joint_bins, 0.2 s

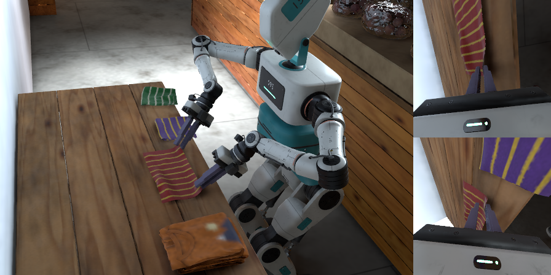R joints 89 50 -106 134 -148 57 5, 469 -81 833, 63 37 -68, -74 0 -67, 20. L joints 88 66 -103 137 -142 59 -8, 471 186 834, 65 -21 -73, -74 0 -67, 10. Torso joints 260. Base. Camera 929 1431 1864, -30 -79 -53, -95 32 6

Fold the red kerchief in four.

123 128 129 127 124 128 128 40 130 127 121 129 123 127 132 40 133 128 128 128
